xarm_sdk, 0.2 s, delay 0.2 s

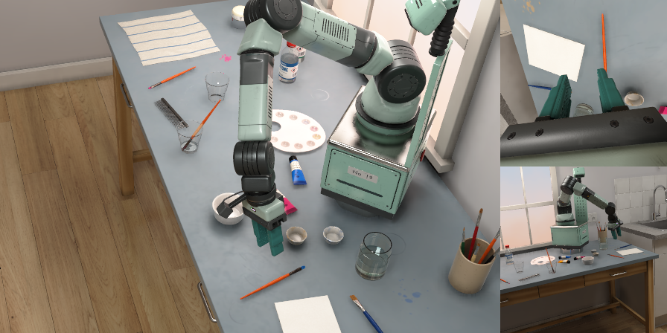R 106 436 964, -30 9 -95, 84 -45 -31, 40. Camera -247 1519 2253, 26 -68 -68, -90 -42 7
arm.set_servo_cartesian([105.6, 435.9, 964.4, -162.2, 3.3, 62.7])
arm.set_gripper_position(363)

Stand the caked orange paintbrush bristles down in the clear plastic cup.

arm.set_servo_cartesian([106.8, 428.7, 882.7, -176.5, 26.8, 60.3])
